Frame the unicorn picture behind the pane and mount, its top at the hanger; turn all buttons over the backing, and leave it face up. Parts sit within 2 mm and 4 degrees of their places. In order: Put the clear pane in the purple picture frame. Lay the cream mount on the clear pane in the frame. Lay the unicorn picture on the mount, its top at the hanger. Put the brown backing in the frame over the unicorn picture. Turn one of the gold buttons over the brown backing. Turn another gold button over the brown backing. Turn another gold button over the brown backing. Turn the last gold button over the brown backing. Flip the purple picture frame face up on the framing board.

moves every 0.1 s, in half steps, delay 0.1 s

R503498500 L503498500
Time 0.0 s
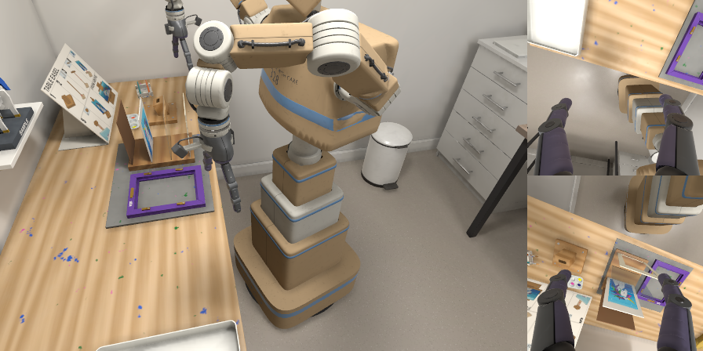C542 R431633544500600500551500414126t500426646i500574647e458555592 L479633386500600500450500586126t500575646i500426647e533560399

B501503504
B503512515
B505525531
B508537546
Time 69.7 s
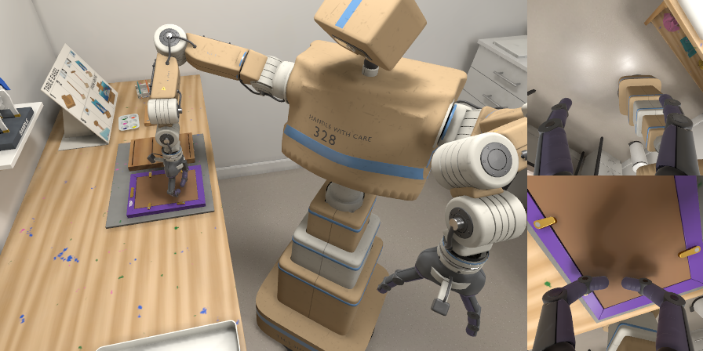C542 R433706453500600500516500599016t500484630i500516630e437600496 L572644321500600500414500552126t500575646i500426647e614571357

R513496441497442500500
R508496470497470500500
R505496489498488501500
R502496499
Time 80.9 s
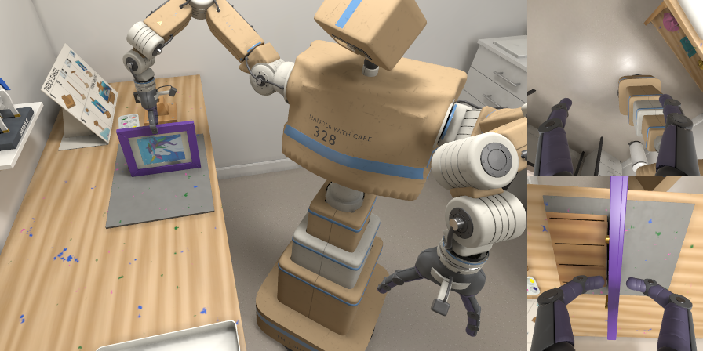C542 R414666487500600500521500402028t500477630i500522630e458573515 L572644321500600500414500552126t500575646i500426647e614571357

R504506502501500502500i500496500
Rt500503500i500496500
Ri500496501
Rt500503500i500496501
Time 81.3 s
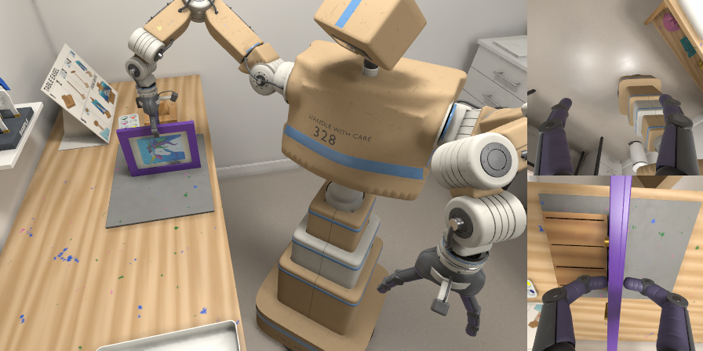C542 R414670487500600500521500402019t500482630i500518630e457575516 L572644321500600500414500552126t500575646i500426647e614571357

R503496500t500503500i500495500
Rt500503500i500495500
Rt500501498i500495497
Rt500507495i500487492
Rt500512491i500480486
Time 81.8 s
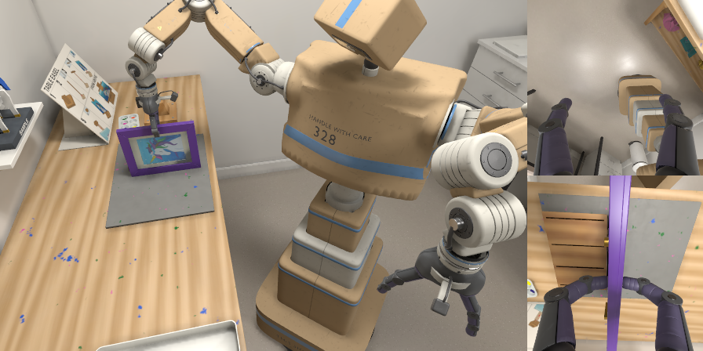C542 R414670487500600500521500402013t500484630i500514631e457575516 L572644321500600500414500552126t500575646i500426647e614571357

Rt500514491i500479486
R503494500t500515491i500478486
R504486492
R507480480499502498500
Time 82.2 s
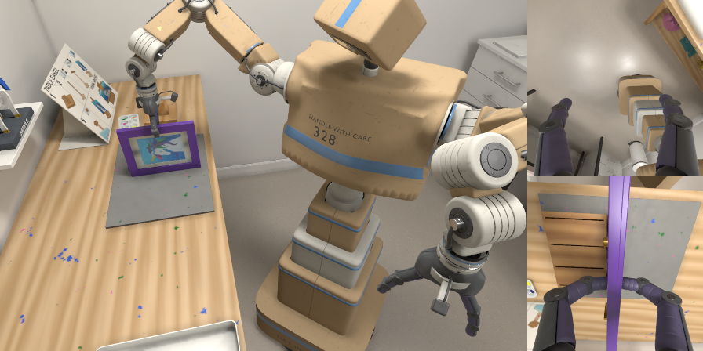C542 R414670487500600500521500402011t500486629i500513630e457575516 L572644321500600500414500552126t500575646i500426647e614571357

R515484449494502499500i500477485
R520488419489500498500
R523494399486500498500
R526496389485500496500
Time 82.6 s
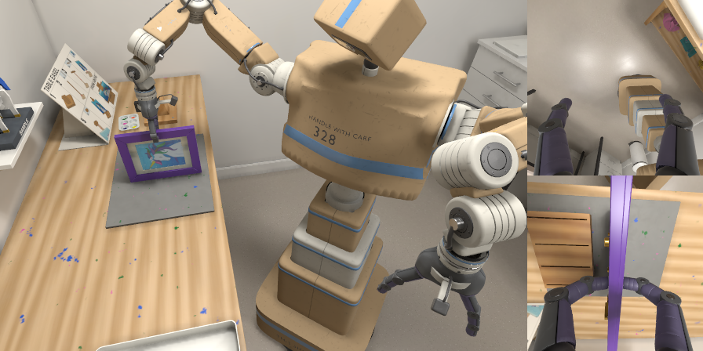C542 R416668474501600495520495402010t500486629i500513631e455575513 L572644321500600500414500552126t500575646i500426647e614571357

R526496387485500496500
R528496385485500496500
R526496389485500496500
R523498406486500498500
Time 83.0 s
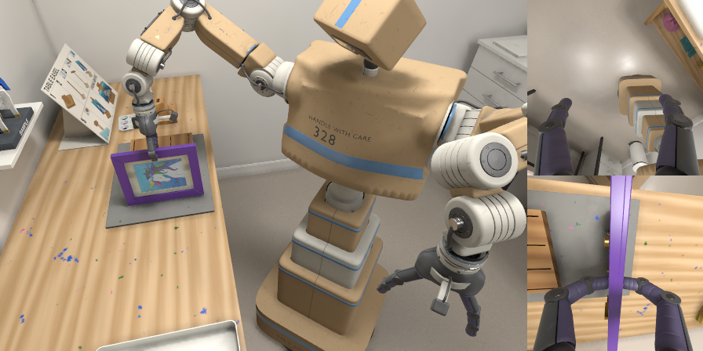C542 R421668451503599486520486403010t500486629i500513631e450577505 L572644321500600500414500552126t500575646i500426647e614571357

R516502434489500498500
R509510468492500499500t500510494i500482488
R501508504489500498500t500504498i500493497
R495504531483500497500t500499500i500501500e500528557
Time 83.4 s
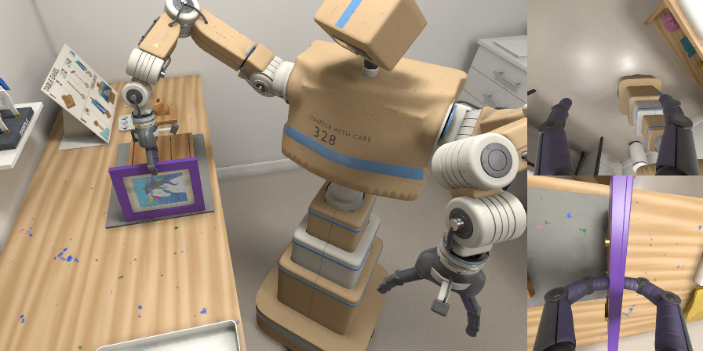C542 R423670439505598479520479404011t500486629i500513631e447579499 L572644321500600500414500552126t500575646i500426647e614571357

R489510550475500496500t500497500i500503500e505548588
R489520560469500495500t500499500i500501500e512562601
R490532567470500492500t500497500i500502500e520558592
R490542572472498493500t500494501i500506500e525538571
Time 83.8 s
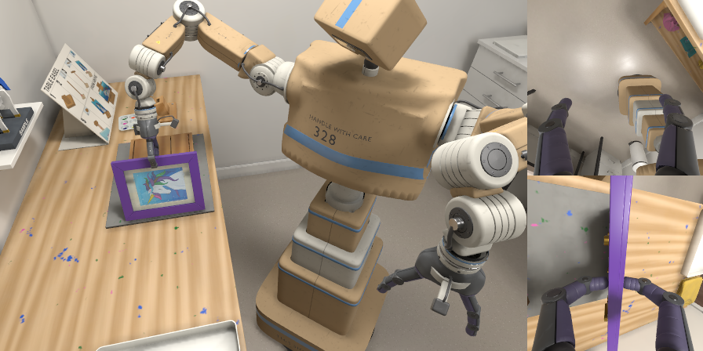C542 R421673448508592462518461410015t500484629i500516631e448588516 L572644321500600500414500552126t500575646i500426647e614571357

R490554572482500496500t500486501i500511500
R489564570490500500500t500492501i500505499
R492576563498500501500t500486501i500510499
R492580553504500502500t500488500i500509499
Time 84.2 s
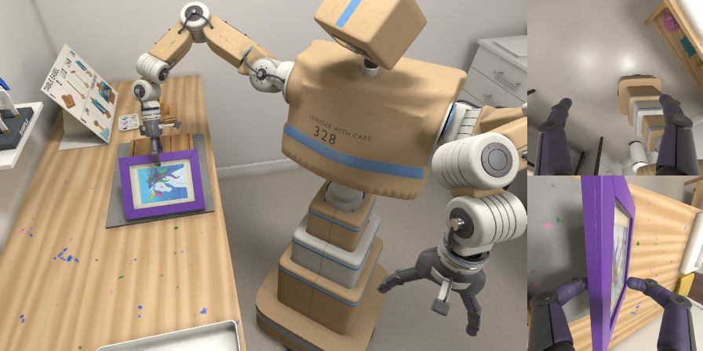C542 R418685462510587451518450415035t500471631i500523631e452594526 L572644321500600500414500552126t500575646i500426647e614571357

R494578539508500501500t500489500i500508500
R497574530510500503500t500495499
R501560519510502503500t500500499
R501546512511502505500t500503499
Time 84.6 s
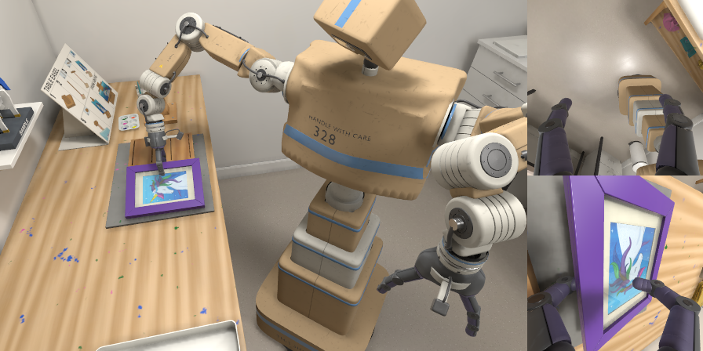C542 R417702470510589455518454413056t500458631i500531631e449601525 L572644321500600500414500552126t500575646i500426647e614571357

R500532507510500503500t500505499
R502520503507500502500t500505500
Rt500506500
R503498500503500500500t500505501
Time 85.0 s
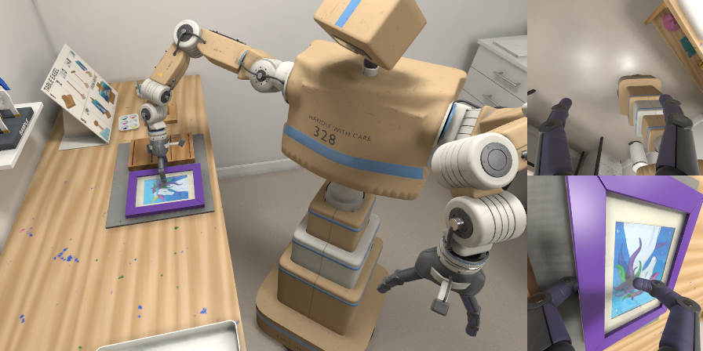C542 R417709471508591460518459411052t500462631i500531631e447605523 L572644321500600500414500552126t500575646i500426647e614571357

R503498500t500505501
Rt500504501
hold
Rt500503500
Rt500503500
